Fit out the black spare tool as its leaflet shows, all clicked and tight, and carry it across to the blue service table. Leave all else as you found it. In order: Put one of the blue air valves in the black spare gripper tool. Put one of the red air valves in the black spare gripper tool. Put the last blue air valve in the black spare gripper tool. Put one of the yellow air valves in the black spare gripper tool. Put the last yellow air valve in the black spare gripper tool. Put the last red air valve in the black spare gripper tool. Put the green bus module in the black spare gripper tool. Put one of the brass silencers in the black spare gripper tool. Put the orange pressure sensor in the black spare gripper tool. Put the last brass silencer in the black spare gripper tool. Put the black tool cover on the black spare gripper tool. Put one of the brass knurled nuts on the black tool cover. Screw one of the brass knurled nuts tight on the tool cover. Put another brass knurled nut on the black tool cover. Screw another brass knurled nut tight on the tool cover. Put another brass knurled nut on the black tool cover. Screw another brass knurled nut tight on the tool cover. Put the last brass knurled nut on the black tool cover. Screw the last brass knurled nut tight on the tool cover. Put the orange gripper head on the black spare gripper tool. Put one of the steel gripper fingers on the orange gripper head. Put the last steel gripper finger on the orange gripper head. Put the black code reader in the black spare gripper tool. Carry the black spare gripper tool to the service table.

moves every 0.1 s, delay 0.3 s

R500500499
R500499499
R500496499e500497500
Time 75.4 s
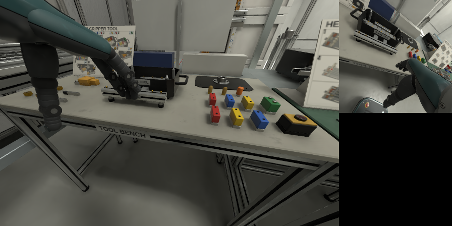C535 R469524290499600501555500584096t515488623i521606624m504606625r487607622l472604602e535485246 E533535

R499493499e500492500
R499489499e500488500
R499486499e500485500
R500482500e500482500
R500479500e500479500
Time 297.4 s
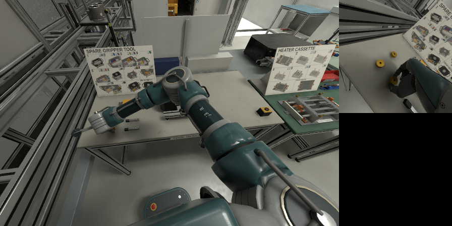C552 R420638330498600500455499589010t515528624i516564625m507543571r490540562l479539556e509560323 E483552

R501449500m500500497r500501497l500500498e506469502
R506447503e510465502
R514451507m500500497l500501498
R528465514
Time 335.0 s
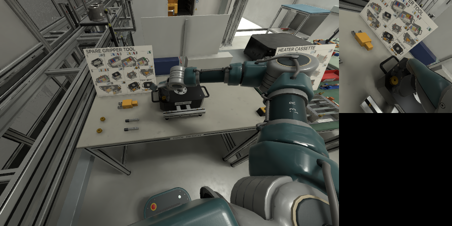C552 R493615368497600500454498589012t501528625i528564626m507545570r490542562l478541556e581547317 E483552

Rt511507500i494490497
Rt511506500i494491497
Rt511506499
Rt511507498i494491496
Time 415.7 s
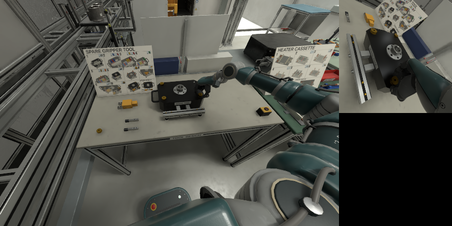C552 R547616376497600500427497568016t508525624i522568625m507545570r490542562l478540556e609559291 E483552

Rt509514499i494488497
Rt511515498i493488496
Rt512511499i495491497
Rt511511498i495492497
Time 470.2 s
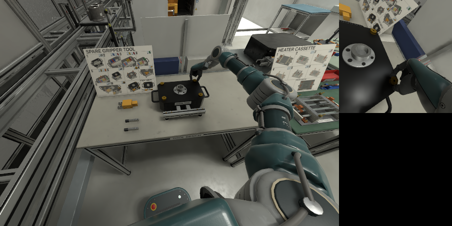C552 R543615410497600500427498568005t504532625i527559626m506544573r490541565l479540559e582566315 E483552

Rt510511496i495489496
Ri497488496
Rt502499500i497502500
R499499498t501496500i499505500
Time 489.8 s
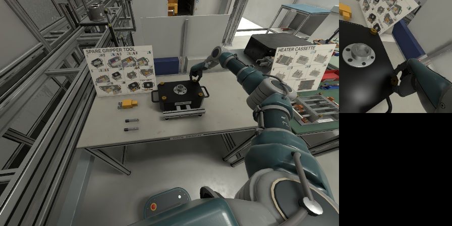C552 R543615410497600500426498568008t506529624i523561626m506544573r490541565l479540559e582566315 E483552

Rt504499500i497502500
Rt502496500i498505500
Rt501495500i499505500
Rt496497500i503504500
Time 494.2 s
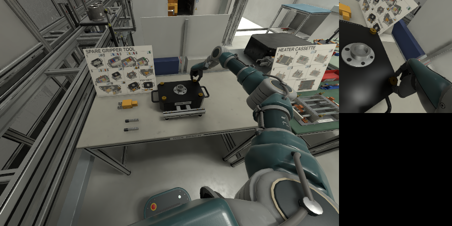C552 R543615410497600500426498568008t507530623i516562626m506544573r490541565l479540559e582566315 E483552

hold
hold
Ri500501500
Rt500501500i500502500
Ri499504500m500500501r500499501l500499501
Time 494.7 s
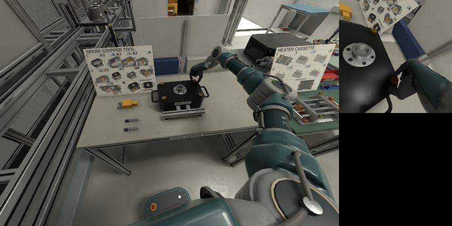C552 R543615409497600500427498568018t515523624i516566625m506544573r490541565l479540559e582566315 E483552

hold
Rt500504500i499497500
R499499498500501500500t500505500
Ri500495500
R500499498500502500500t500499500i501495500
Ri500495500
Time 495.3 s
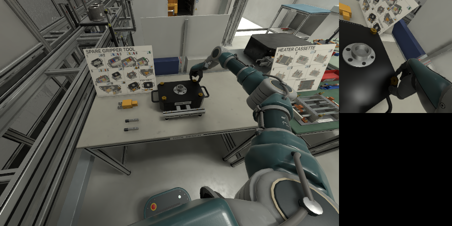C552 R543615410497600499427498568017t515524624i515568625m506544574r490540566l479539560e582566316 E483552

Rt501512497i502489497r500500499l500500499
R499499498500502499500t503528491i505475489m500500497r500500497l500500497
R500499498500503499500t505540483i508464480l501500497
R499499497500504500500t505539482i505463479m500500497r500500497
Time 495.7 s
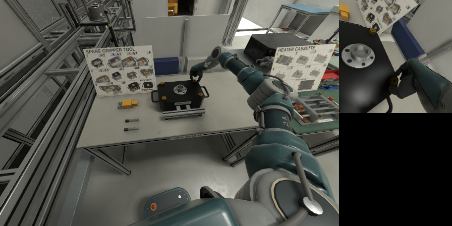C552 R543615409497600499428498569014t515525624i515564626m506544574r490540566l479539560e583566315 E483552

R499498498500505500500t505539482m500500497r500500497l501501497
R501498500500506500500t507539482m500500497
R501498501500505500500t509539482m500500497r500500497l500500498e500496500
R502498500501505500500i507465481m500500497r500501497l500500498
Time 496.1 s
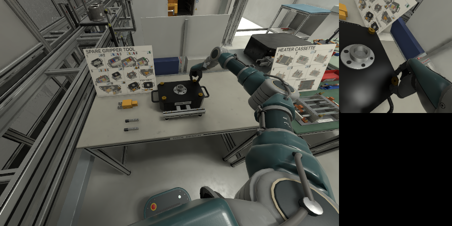C552 R542615409497600499430499572010t513528624i517561625m506544571r490540563l479539557e584566315 E483552

R501498500501506500500
R501498500501506500500m500500497r500501498l500501498
R502498500500506500500
R502498500500505500500t509539481m500500497r500501498
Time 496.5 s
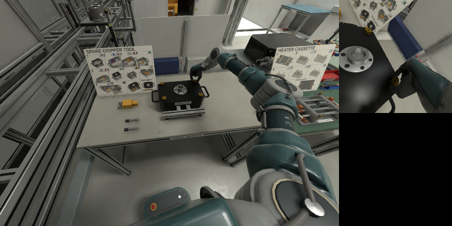C552 R542615409497600499435499576010t513528624i516561625m507544567r490540560l479540554e585564314 E483552

R502498500501506499500
R502498500501506499500i507465481m500501499l500501499
R501498500501506500500r499501499
R501498500500505500500
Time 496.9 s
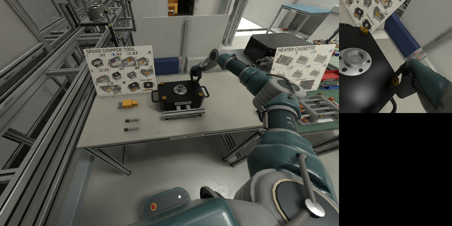C552 R542615409497600499441499581010t513528624i516561625m507544564r490541557l478541552e586564314 E483552

R501498500500504500500
R501498500500503500500
R502498500501503500500
hold
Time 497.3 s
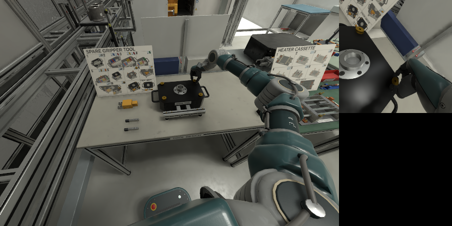C552 R542615409497600499447499585010t514529624i516562625m507545563r490542556l478542551e587564313 E483552

R502498500501502499500
R502498500500503500500
R502498500500503500500
hold
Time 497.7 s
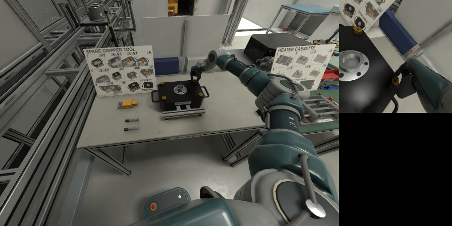C552 R542615409497600499449499586010t514529624i516561625m507545563r490542556l478542551e587563313 E483552

R502498500501502499500t510539481i507466481r500501500
R502498500501503500500
R502498500500503500500
R502498499500503500500
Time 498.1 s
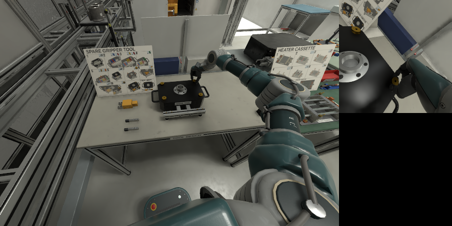C552 R542615409497600499451499587010t514529624i516561625m507545563r490542556l478542551e587563313 E483552

R501498499500504499500
R502498499500505499500
R502498499500504500500
R502498499501503500500
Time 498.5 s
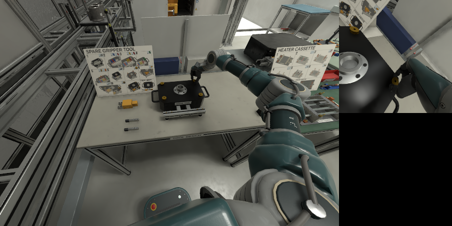C552 R542615409497600499453499589009t516529624i516561625m507545563r490543556l478542551e588563313 E483552

R502498500501503500500
R502498500500503499500
hold
R502498499500503500500
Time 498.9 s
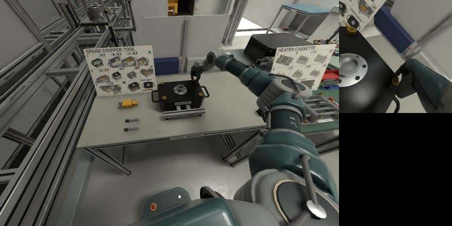C552 R542615409497600499457499590009t516529624i516561625m507545563r490543556l478542551e588563312 E483552

hold
R502498499500503500500t506538482
hold
R502498499501503499500
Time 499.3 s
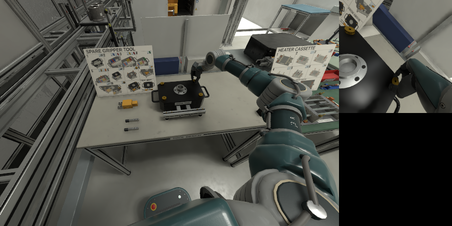C552 R542615409497600499460499591009t517529624i516561625m507545563r490543556l478542551e588563312 E483552

hold
R502498499500503500500
R502498500500504500500
R502498500500506500500
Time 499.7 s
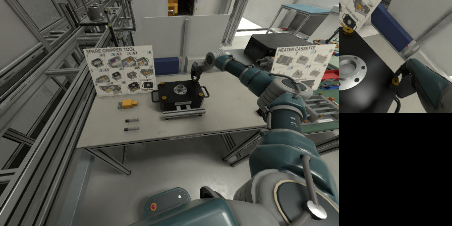C552 R542615409497600500462499592009t516529624i516561625m507545563r490543556l478542551e588563312 E483552

R502498499500506499500
R502498499500506499500
R502498499500506499500
R503498499500506500500
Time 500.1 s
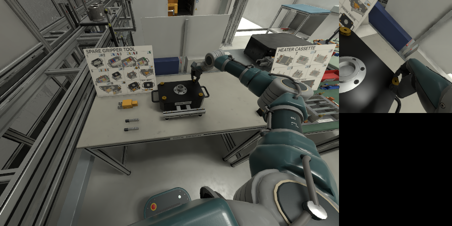C552 R542615409496600500466499594009t516529624i516561625m507545563r490543556l478542551e589562312 E483552

R499499498500499500500
hold
hold
hold
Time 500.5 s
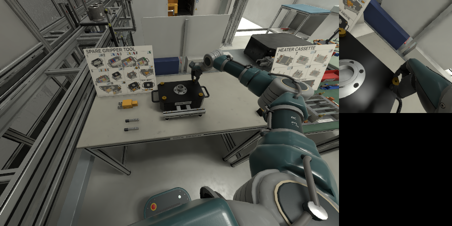C552 R542615409497600499472500596009t514529624i516561625m507545563r490543556l478542551e589562312 E483552

Rt509538481i507466482
Rt507530488i505473488
R501498499500498500500t502511497i501490497
R500498499500495500500t500499500i499500500
R500498499500493500500t500499500i500501500
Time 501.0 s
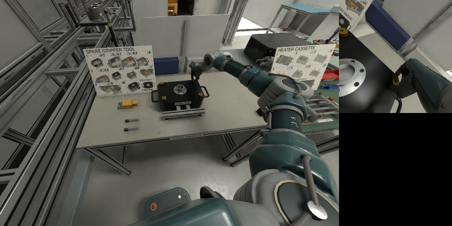C552 R541615409497600499469500595009t514529624i516561625m507545563r490543556l478542551e588562312 E483552

R500497498500493500500t500499500i500501500
R499497498500493500500t500499500i500501500
R499497499500493500500t500495500i500505500m500499502r500499501l500499501
R499497499500492500500t500492500i499510500m500499505r500500503l500500503
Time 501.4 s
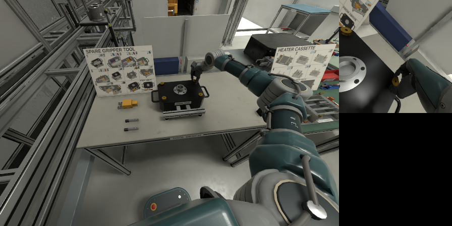C552 R542615409497600499462500593013t514526624i516564625m507545563r490543556l478542551e588563312 E483552

R499495498500493500500t501495500i500508500m500498507r500499504l500499503
R499488498500496500500i500504500m500499507l501497504
R499480498m500500506r500497504l501498504
R499474499r500498504l500500503
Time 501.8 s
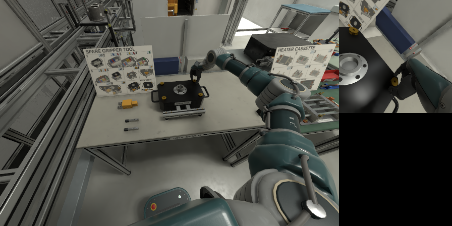C552 R542614409497600499453500588022t514521624i515572625m507544566r490542558l478541553e587563313 E483552

R499474499l500501503
R499481499r500500502l501500502
Rr500500502
Rm499500501
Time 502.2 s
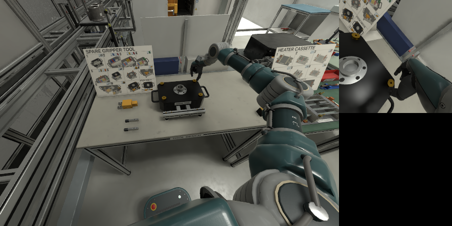C552 R542607409497600499451500587024t515520624i515574625m507543573r490540563l478539557e587561313 E483552

hold
hold
Rt500497501i500505501m500500504
Rt500487502i502513502m499504521
Rt500476501i503523501m499527543
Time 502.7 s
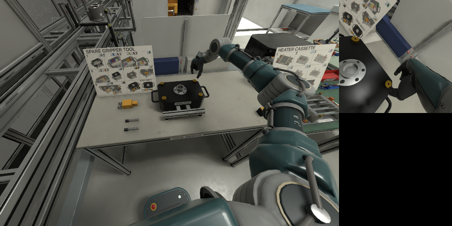C552 R542603409497600499451500587024t515520624i515574625m506543574r490540565l479539559e587560313 E483552

Rt500473498i506525498m500552544
Rt500481497m501552526
Ri505508498m501537507
Rm501517500
